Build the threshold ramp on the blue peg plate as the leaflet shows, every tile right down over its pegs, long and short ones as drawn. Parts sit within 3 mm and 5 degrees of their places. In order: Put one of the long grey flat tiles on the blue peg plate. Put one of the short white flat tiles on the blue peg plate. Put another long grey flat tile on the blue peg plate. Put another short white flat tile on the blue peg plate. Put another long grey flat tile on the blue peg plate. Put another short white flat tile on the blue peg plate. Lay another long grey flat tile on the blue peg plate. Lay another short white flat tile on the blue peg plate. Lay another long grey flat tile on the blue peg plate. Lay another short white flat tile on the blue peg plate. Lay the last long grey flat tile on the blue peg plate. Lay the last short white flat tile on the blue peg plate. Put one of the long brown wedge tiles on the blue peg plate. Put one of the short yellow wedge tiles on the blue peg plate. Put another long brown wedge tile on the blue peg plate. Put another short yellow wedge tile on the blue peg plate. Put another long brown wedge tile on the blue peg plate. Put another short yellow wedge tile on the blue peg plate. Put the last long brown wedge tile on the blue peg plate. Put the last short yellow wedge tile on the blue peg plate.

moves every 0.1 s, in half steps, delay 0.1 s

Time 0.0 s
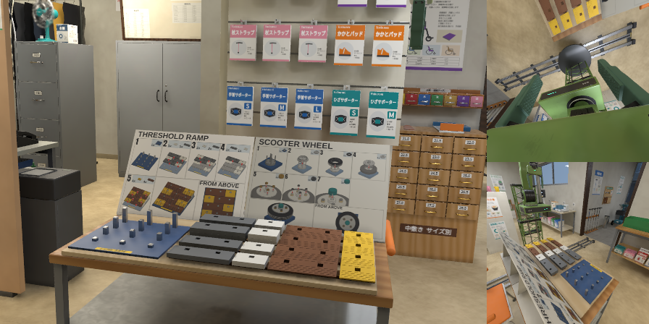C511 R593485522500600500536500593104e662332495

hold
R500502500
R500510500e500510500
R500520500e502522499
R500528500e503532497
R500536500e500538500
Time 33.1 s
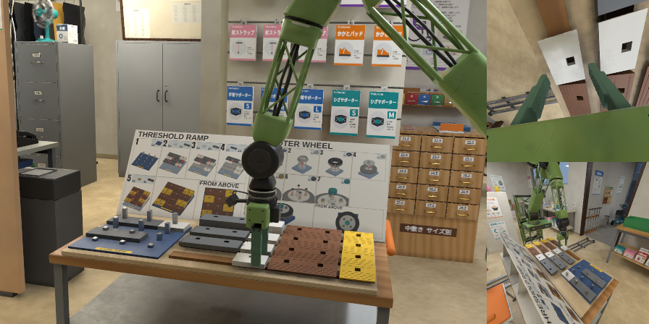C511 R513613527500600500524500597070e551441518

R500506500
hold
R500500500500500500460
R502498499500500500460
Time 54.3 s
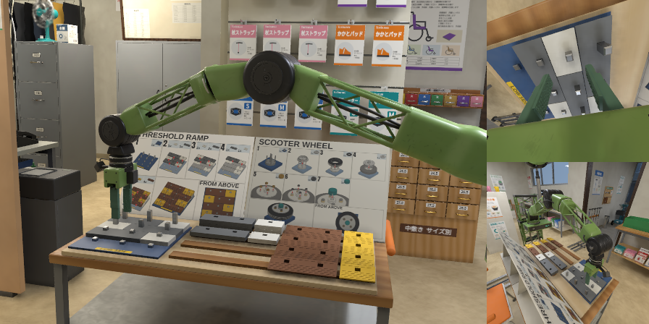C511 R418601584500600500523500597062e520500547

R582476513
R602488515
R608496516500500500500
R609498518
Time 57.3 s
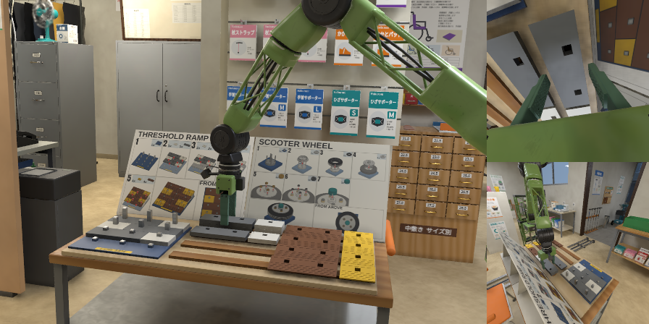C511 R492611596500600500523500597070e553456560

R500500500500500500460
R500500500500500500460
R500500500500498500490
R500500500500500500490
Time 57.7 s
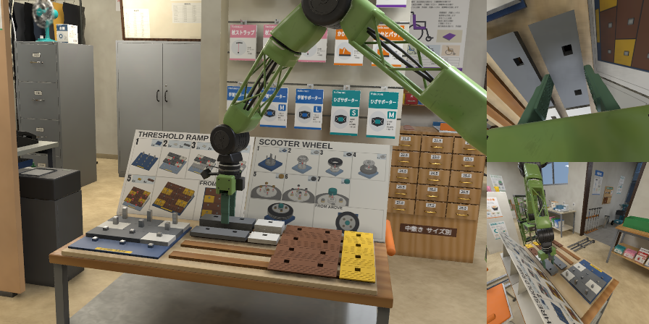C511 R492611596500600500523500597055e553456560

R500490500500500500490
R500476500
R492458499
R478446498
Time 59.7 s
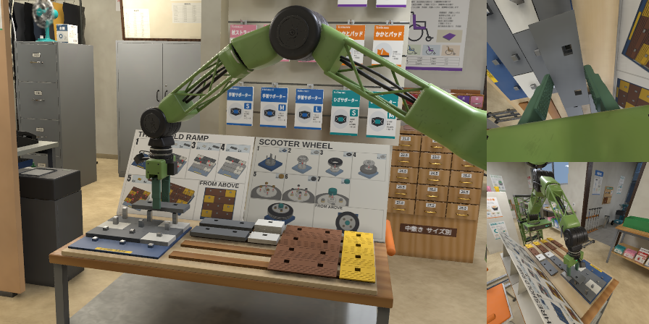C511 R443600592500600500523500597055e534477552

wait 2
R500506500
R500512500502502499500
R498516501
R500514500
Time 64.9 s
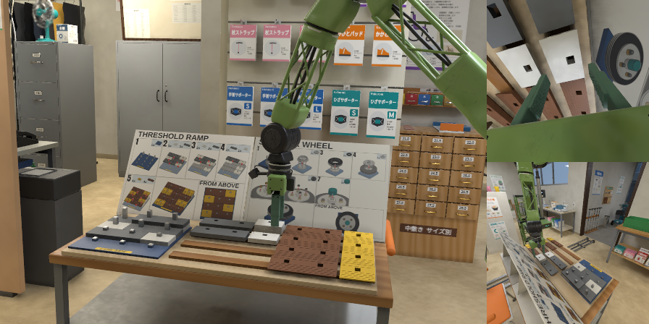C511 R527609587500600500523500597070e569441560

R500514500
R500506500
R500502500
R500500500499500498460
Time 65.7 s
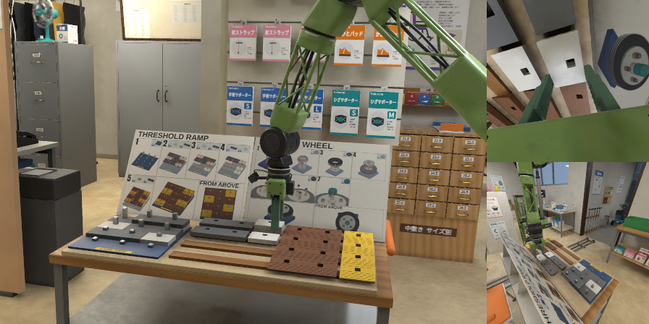C511 R527611588500600500523500597055e568442560

R500500500500500500490
R500496500500500500490
R498480501
R493460501
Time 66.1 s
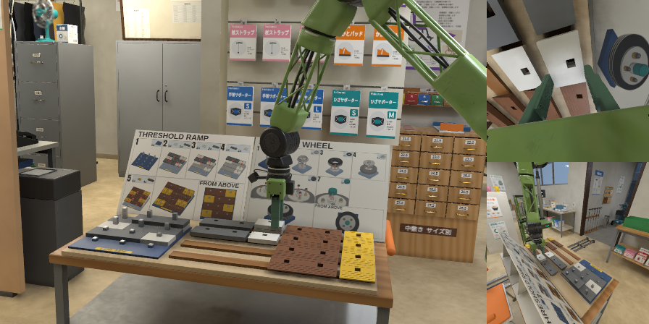C511 R527609588501600500523500597055e569441560

R474448503
R450446504
R424460507
R404476508
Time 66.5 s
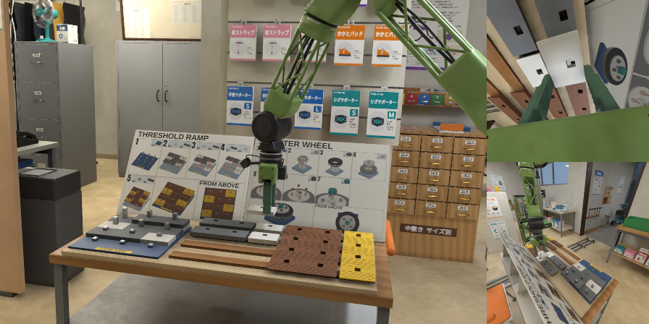C511 R517598589501600500523500597055e569438555

R392492510
R391498511
R391500511
R391502511
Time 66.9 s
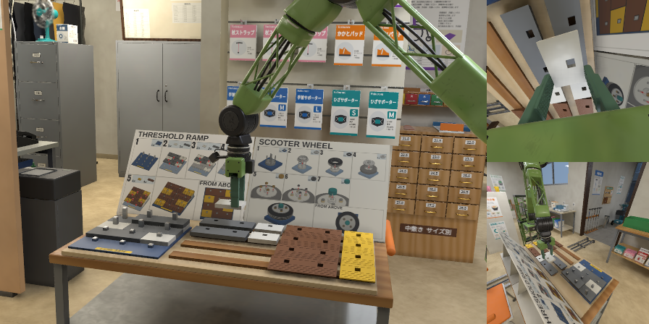C511 R492597591501600500523500597055e559447554

R392502512
R391502511
R391500511
R391500511
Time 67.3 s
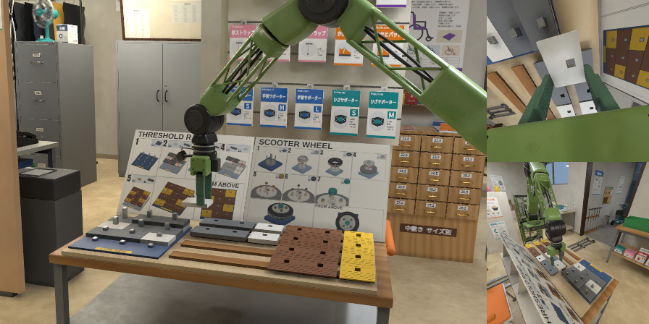C511 R468597593501600500523500597055e547460554

R392502510
R392502510
R391502511
R391502511
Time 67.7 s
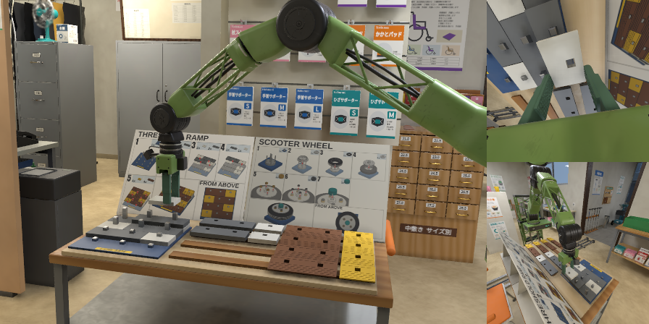C511 R444597596501600500523500597055e535477554

R394502511501502502500
R401502510
R421508507
R444514507
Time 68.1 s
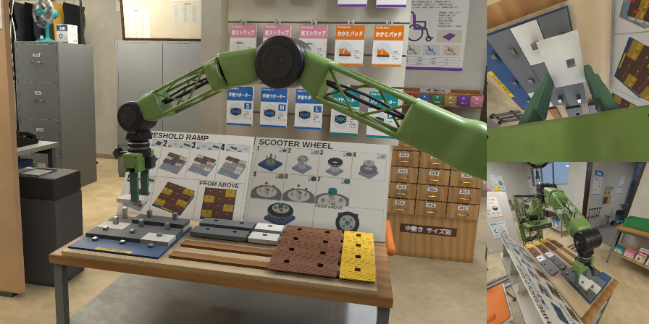C511 R423597598501600500524500597055e523499554

R470514504
R490514500
hold
R500502500
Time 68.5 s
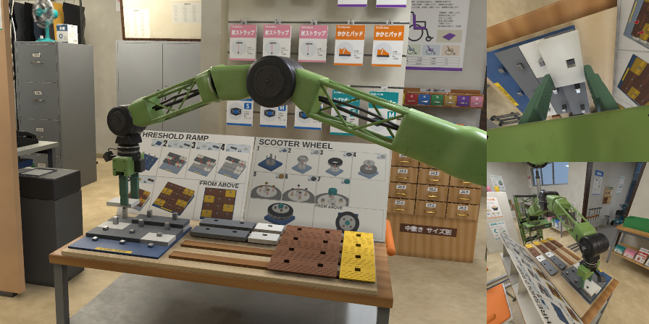C511 R419600598501600500524500597055e521505555

hold
hold
hold
R500506500
R500512500498498501500
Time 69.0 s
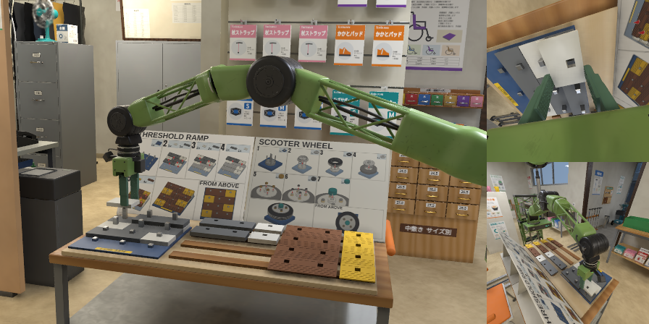C511 R419600598500600500524500597055e521505555

R500514500
R500514500500500500500
R500520500
R500528500
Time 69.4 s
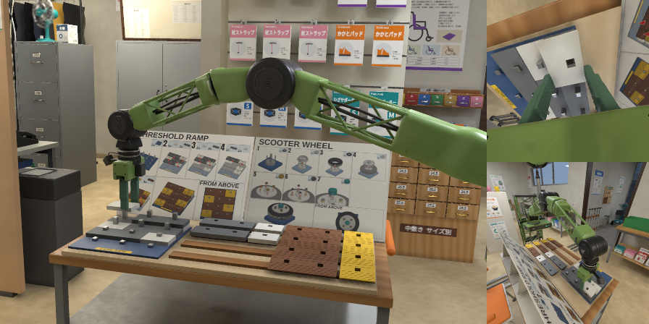C511 R419604598500600500523500597055e520507555

R500532500
R500530500
R500520500
R500514500
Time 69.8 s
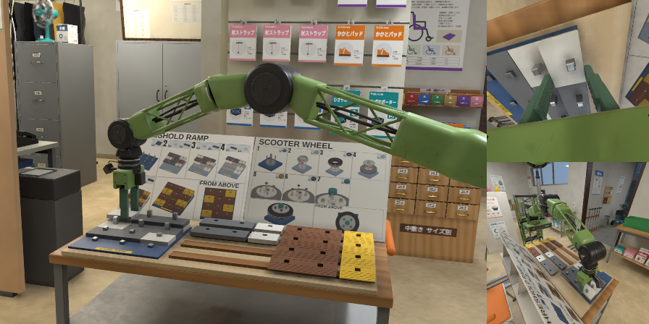C511 R419610598500600500523500597055e519510555

hold
R500502500
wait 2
R500502500500500500510
R500502500500500500505
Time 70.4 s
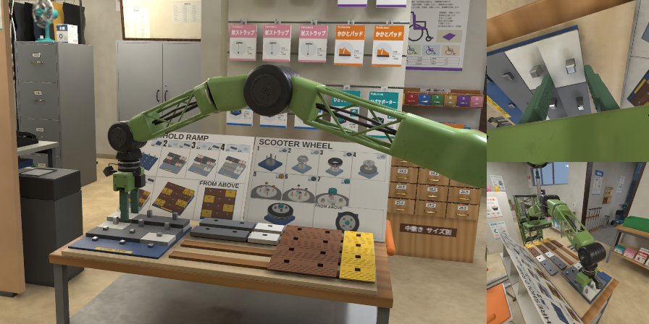C511 R419611598500600500523500597056e519511555

hold
hold
R498488501
R498470501
R506452501
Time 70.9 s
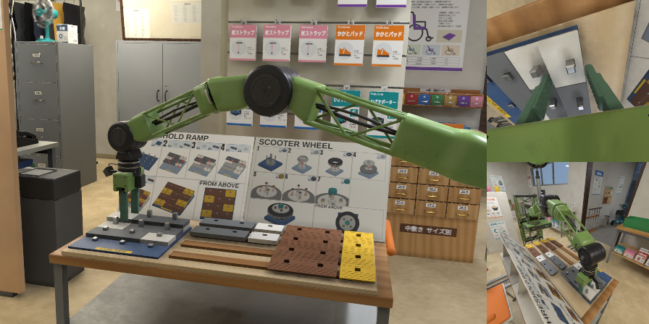C511 R418609598500600500523500597060e520509555

R514444499
R536450500500500500510
R566472499
R593486497
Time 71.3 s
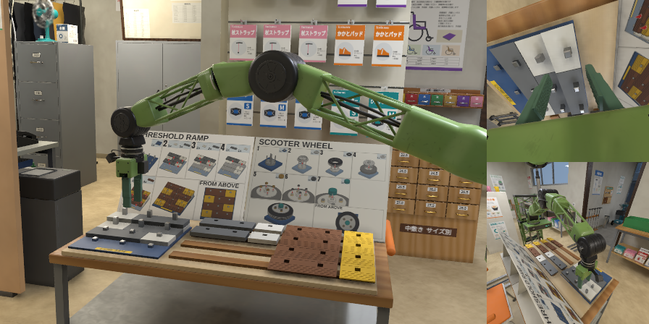C511 R424599598500600500523500597068e526494555

R603494497
R607498499
R608500498
R608498498
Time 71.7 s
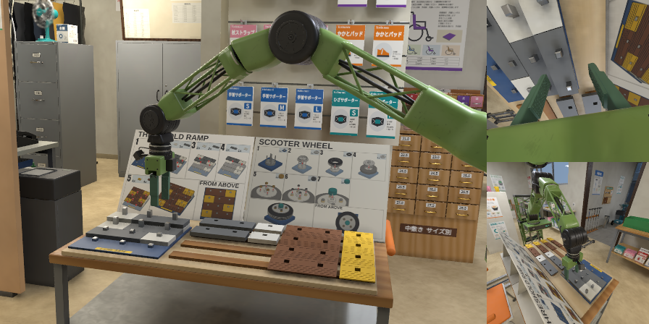C511 R447598597500600500523500597070e538472555

R608498498
R607500499
R607500496
R603506497
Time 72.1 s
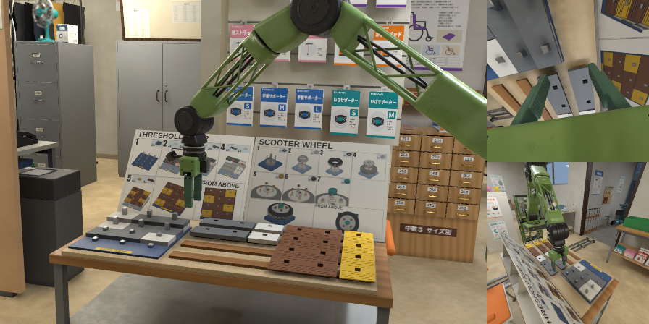C511 R472598597500600500523500597070e550457556

R596518498
R574534500
R544542501
R520536499500500500500
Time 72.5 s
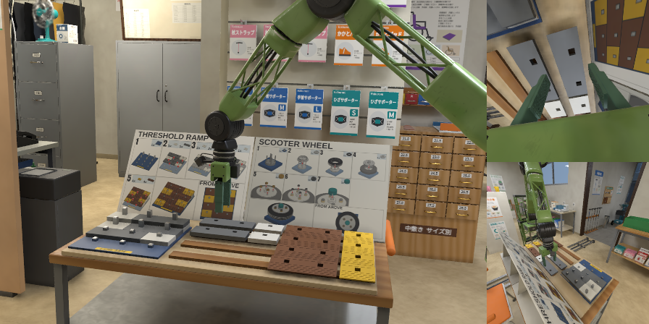C511 R490604596500600500523500597070e555453559

R506524498
R502512499
hold
hold
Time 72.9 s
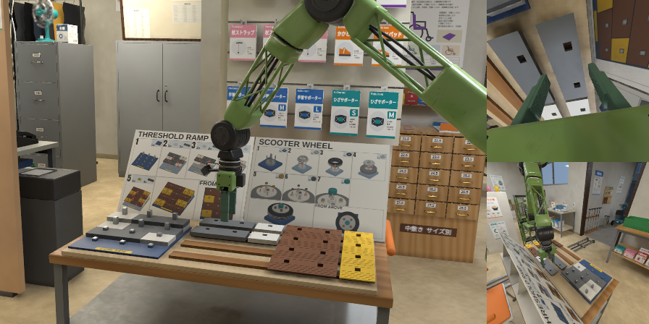C511 R492608596500600500523500597070e554455559

hold
hold
hold
R498510501
R498518501
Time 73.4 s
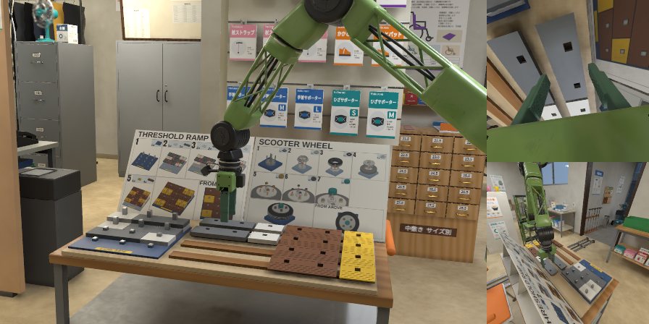C511 R492608596500600500523500597070e554455560

R500524500
R502520499
R500514500
R500506500
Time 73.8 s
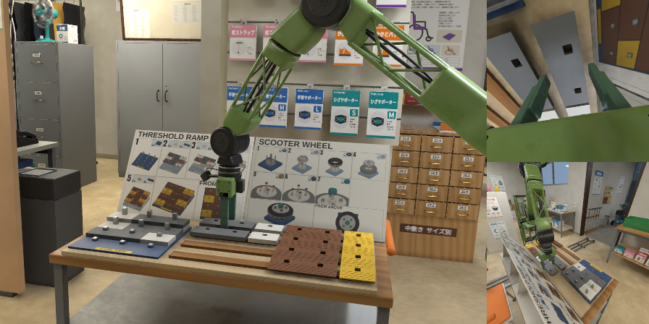C511 R492613596500600500523500597070e552458561

R500502500
R500502500500500500460
R500500500500500500460
R500500500500500500460
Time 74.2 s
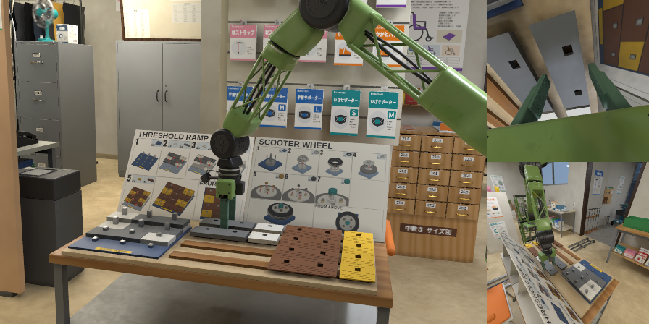C511 R492614596500600500523500597064e552458561

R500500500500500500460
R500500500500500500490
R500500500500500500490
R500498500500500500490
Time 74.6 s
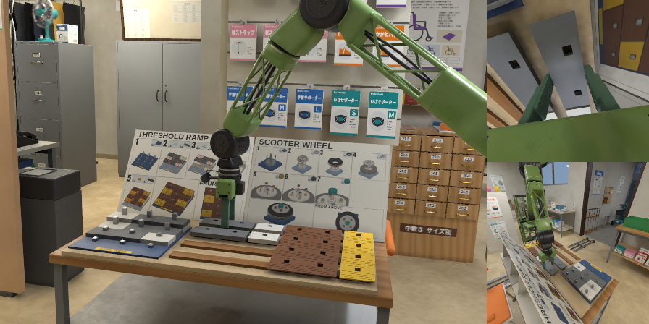C511 R492614596500600500523500597055e552458561

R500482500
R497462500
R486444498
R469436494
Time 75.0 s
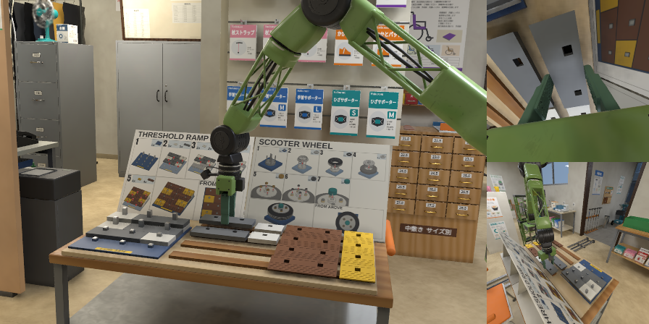C511 R491608596499600500523500597056e555454559

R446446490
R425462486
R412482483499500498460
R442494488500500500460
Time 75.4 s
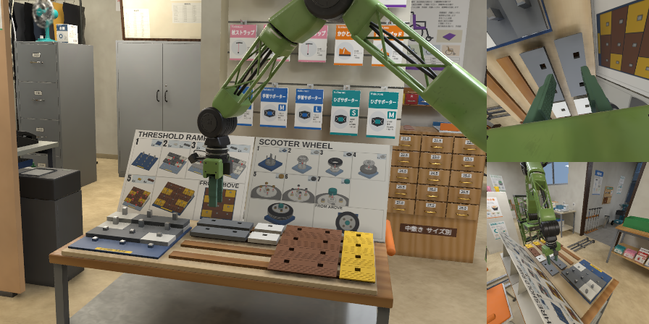C511 R477597594500600500523500597045e550456554

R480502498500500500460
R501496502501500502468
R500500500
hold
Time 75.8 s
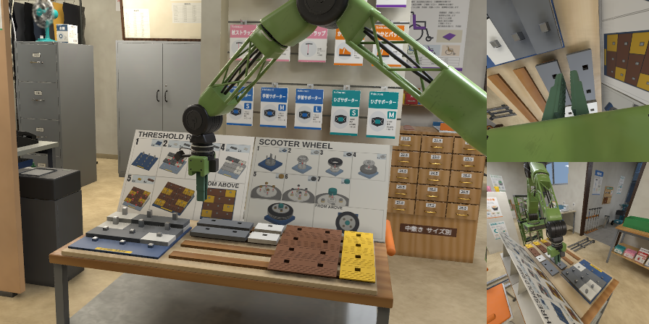C511 R473597593500600500523500597000e549457553

hold
R518504503500500500540
R541510506500500500540
R563520511500500500540
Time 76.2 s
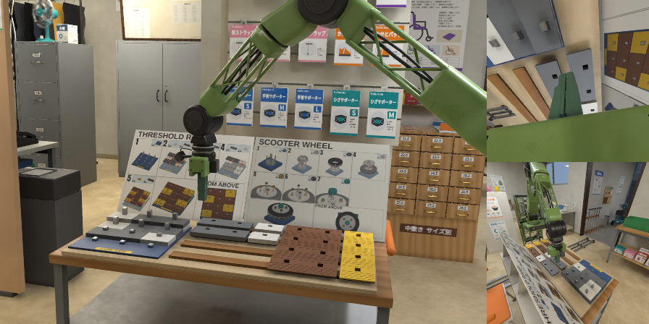C511 R475598593500600500523500597005e551455554

R575532514500502500540
R561538512500502500540
R535536505499500498532
R514530502
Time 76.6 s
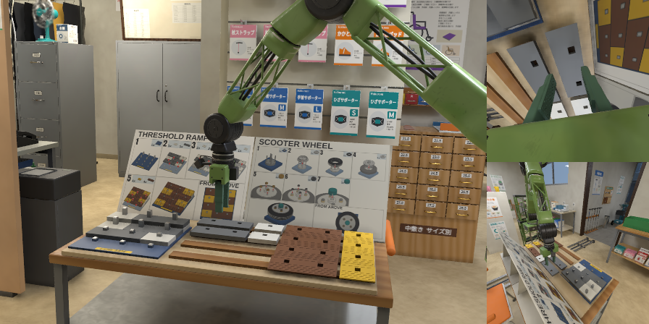C511 R489605596500600500524500597060e554454558

R506518501
hold
R500502500
hold
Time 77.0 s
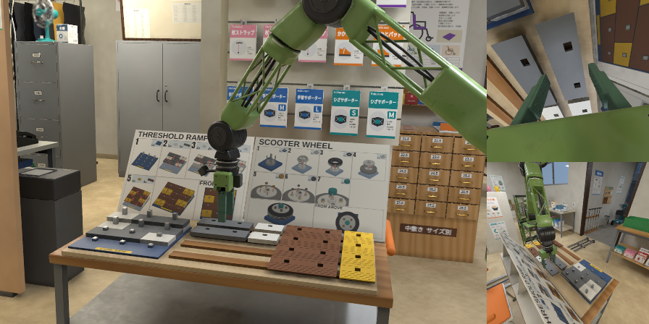C511 R490608596500600500523500597070e553456559

hold
hold
R500508500
R500518500
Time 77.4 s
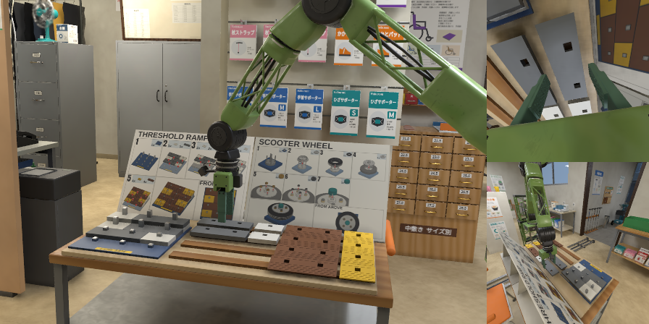C511 R490609596500600500523500597070e553456559

R500522503
R500520503
R500514500
R499508498
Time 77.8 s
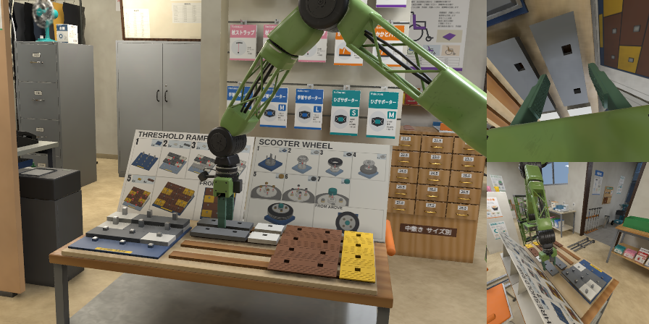C511 R490613596500600500523500597070e551459560

hold
R500502500501500502460
R502500499501500502460
R500500500500500500460
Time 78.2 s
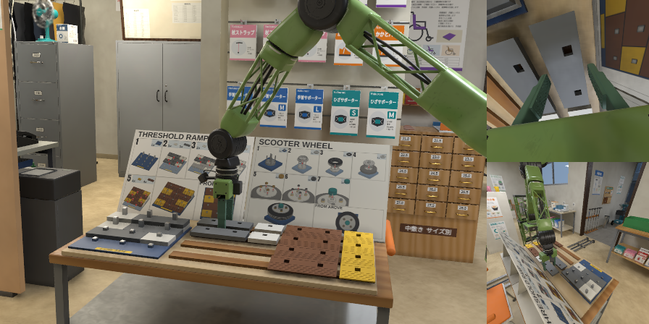C511 R490613596500600500523500597056e551459560

R500500500500500500460
R500500500500500500490
R500500500500500500490
R500498500500500500490
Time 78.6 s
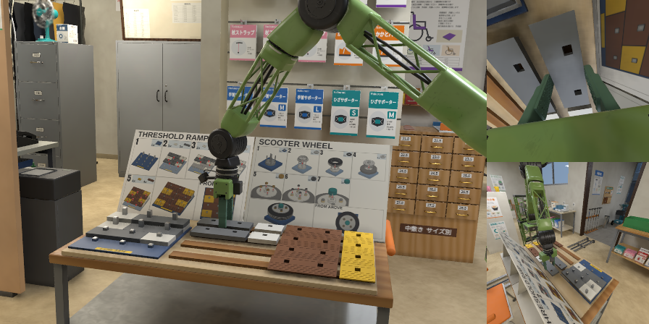C511 R490613596500600500523500597055e551459560

R500482500
R497464500
R488444497
R471434495
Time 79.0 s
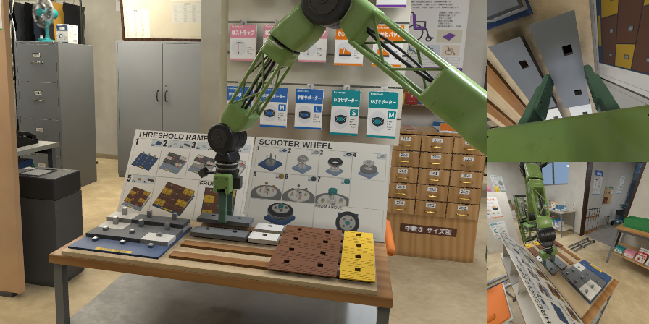C511 R489606596500600500524500597055e554455558

R448444490
R425462486
R409480483
R403490481
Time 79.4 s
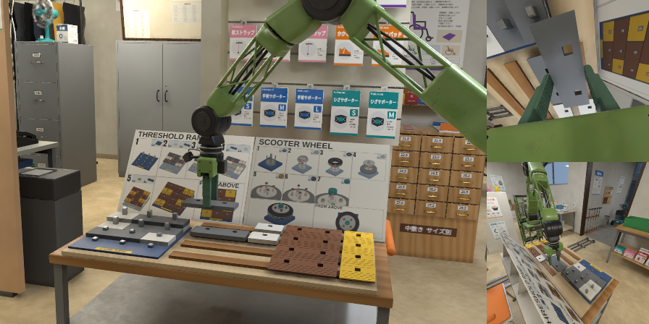C511 R473597593500600500523500597055e550456553

R401500482
R400500481
R398500482
R400502481
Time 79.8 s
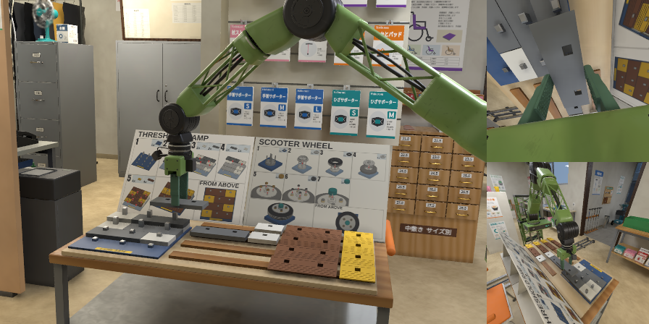C511 R451596588500600500524500597055e538468550

R401502482
R401500482
R404504482
R413510485
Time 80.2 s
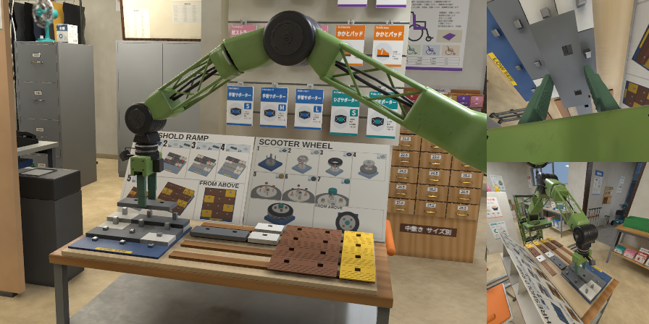C511 R429597585500600500524500597055e527485547

R440520489
R468528495
R489524499
R497516500
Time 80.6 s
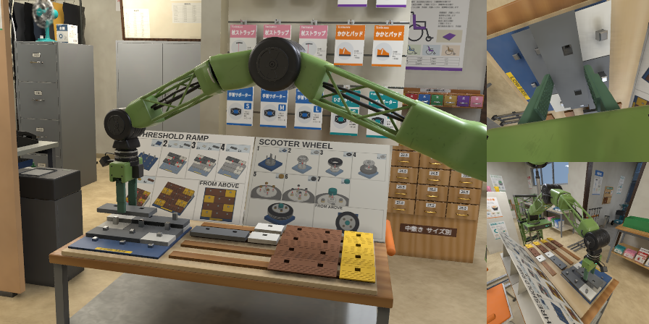C511 R420602583500600500524500597055e521496546

hold
hold
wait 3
R500506500
R500514500
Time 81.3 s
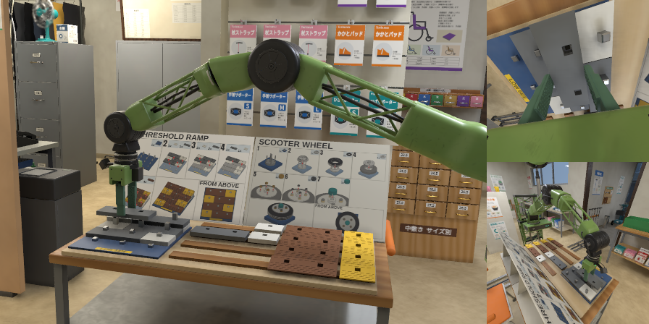C511 R420603583500600500523500597055e521497546

R500516500
R500514500
R500516500
R500520500
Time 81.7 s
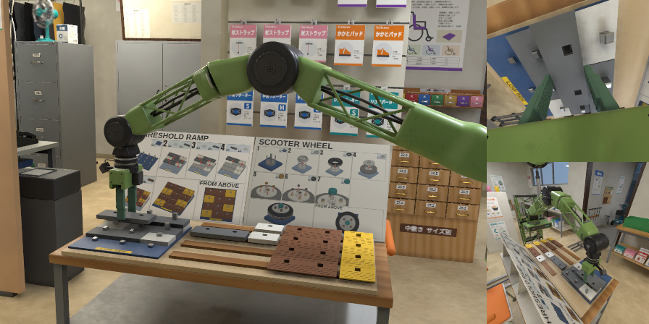C511 R420606583500600500523500597055e520499546

R500516500
R502510499
R502506499
hold
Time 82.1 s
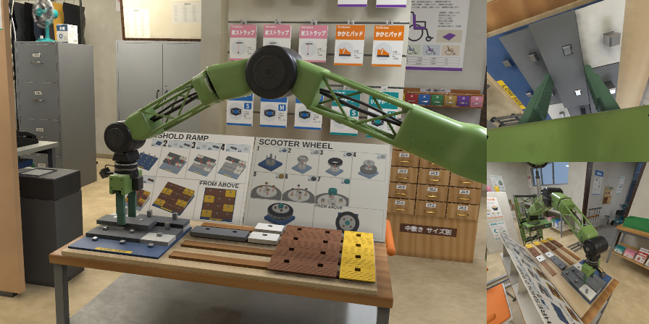C511 R420610583500600500523500597055e520500546

hold
hold
R500500500500498500510
R500500500500498500505
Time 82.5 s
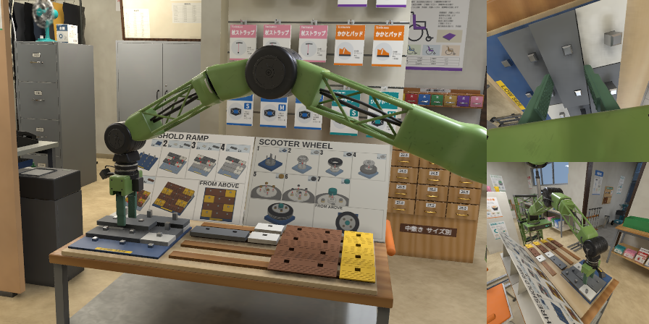C511 R420610583500600500523500597058e520500546

hold
hold
R500490500
R500470500
